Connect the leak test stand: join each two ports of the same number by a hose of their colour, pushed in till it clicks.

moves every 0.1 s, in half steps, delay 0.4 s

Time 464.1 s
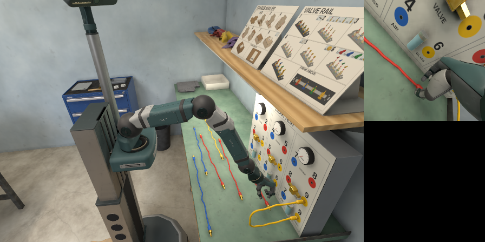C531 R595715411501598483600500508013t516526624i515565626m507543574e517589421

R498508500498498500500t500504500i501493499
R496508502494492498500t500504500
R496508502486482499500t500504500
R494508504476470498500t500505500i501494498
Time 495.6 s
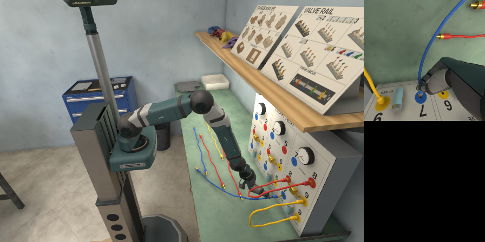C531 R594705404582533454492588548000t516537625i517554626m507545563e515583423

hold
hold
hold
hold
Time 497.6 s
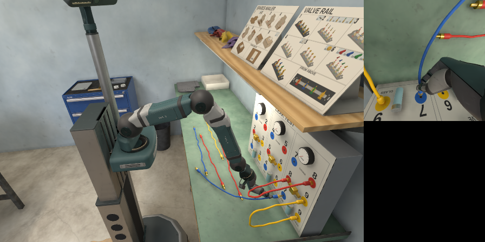C531 R595705404582533454492588548000t516537625i517554626m507545563e515583423

R508502501
R510502501
R508500503500500500500
R510500505
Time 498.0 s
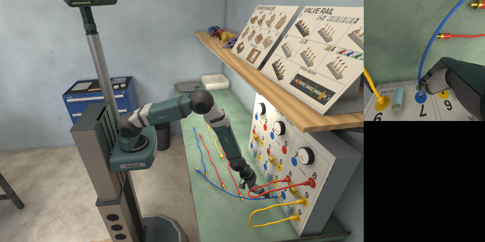C531 R595705404582533454492588548000t516537625i517554626m507545563e515584423

R512498505
R516500503500498500500
R522500502t502526489i504473488
R524500502t502530487i505470485
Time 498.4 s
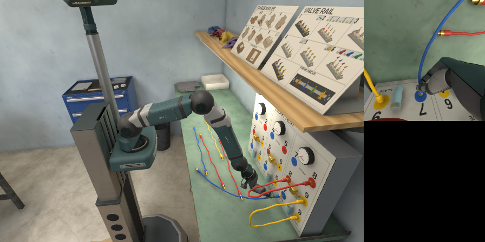C531 R597705404582533454492587548000t516537625i517554626m507545563e515584423

R524500504t503533485i506467483
R528498504t504536482i507463480
R532498504t504539479i508460476
R534498504t505541478i509458475
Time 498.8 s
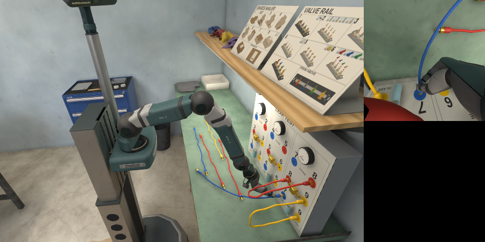C531 R599704405582533454491587548000t516537625i517554626m507545563e516585424

hold
hold
hold
hold
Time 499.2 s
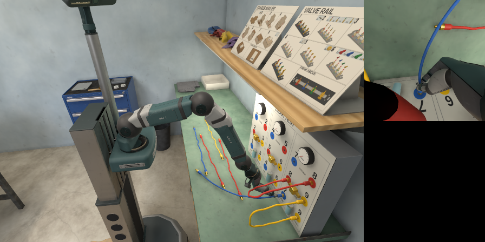C531 R601704405582534454491587548000t516538625i517555626m507545563e516586424

R516498503t505540478i509459475
R508498503t503528486i505471485m500499503
R502496504t501504496i501497496m500499506
R495494508t500486499i499517499m500499510
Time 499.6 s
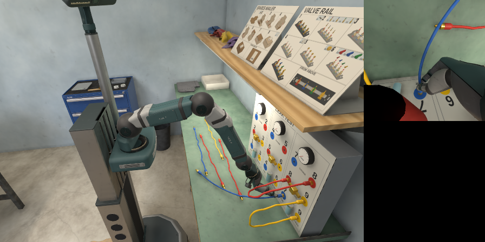C531 R601705405582534454491587548000t516538625i517555626m507545563e516587424

R482488525500496498500t499482500i498518499m500500509
R463480545504498498500t499482501i498518499m500500505
R445476570518510495500t499492501i499507500m499500502
R432474589533524492500t500498500i500501500
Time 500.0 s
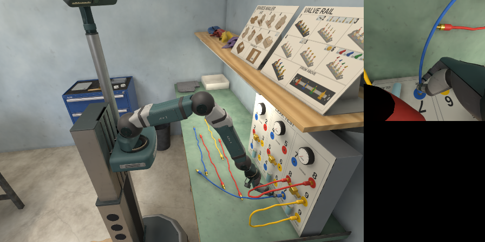C531 R600704405582533454491587548000t516538624i517557626m507544567e516586424

R425478602544534493500
R423484606550536492500i500498500
R426490610552536494500
R428494611552534496500
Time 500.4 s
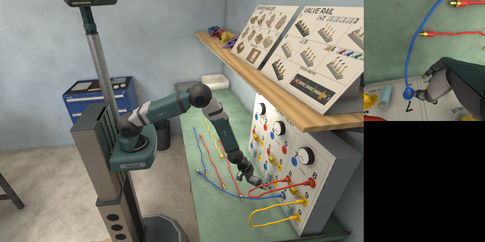C531 R592700416582535454496583555024t515520624i515574625m506543574e514579428

R430498613554534498500
R434498615556532500500
R440500617556530504500
R446500618557528506500
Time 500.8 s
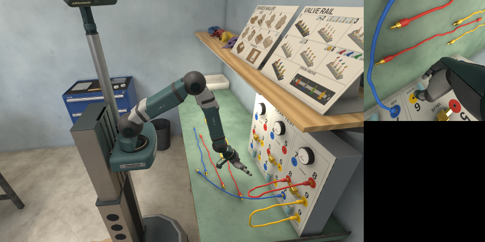C531 R576696437571548448517560578022t515521624i515573625m506543574e509570439

R451500622557528508500
R453500624557528510500
R453500622557526514500
R448502620557526518500
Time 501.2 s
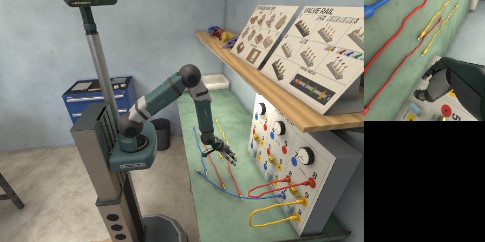C531 R563696460559567456536527589022t515521624i515573625m506543574e505566450

R444502618558526520500
R442502614558524522500
R440502613558524524500
R440502613558524528500
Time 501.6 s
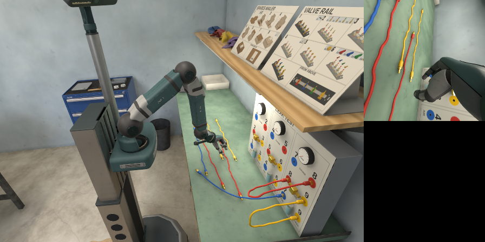C531 R553697485546585476553495585022t515521624i515573625m506543574e501565462

R438502613556522530500
R438504611555520534500
R438504611555520536500
R440506611553520538500
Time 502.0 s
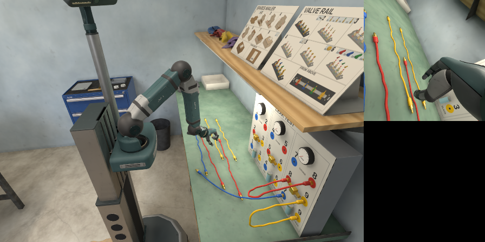C531 R541697509530595507569473567022t515521624i515573625m506543574e496567473

R440510609553520542500
R440514609551518544500
R439524605549518545500
R443536598545516545500
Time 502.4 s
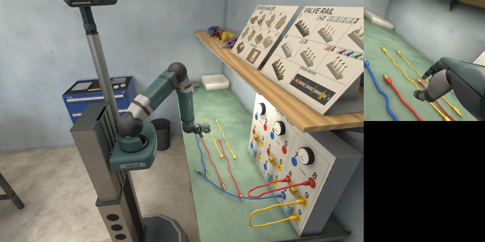C531 R528697533511591540585471544022t515521624i515573625m506543574e490572485

R455548577535512538500
R470554552524508526500
R484548527513504513500
R495534510
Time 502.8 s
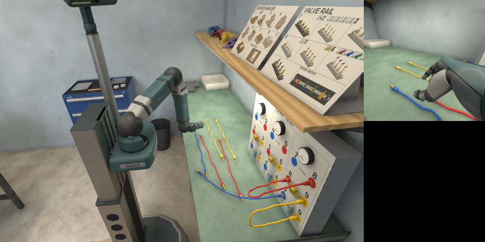C531 R515700556492572569596487524022t515521624i515573625m506543574e484580496

R500516502
R500508498500500500500
hold
hold
